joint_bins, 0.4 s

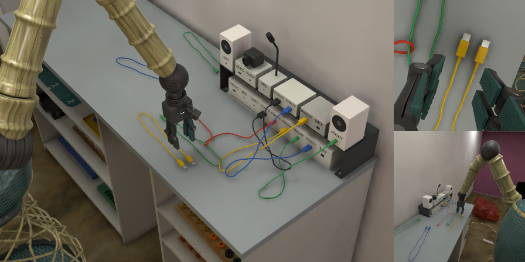R joints 147 -8 -18 128 32 -26 55, 570 -330 934, 0 -5 -100, -100 10 0, 46. Torso joints 613. Base. Camera -213 -1402 2202, 45 57 -68, 76 -65 -4

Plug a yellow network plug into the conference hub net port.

117 133 131 127 133 139 129 105 128 128 128 128
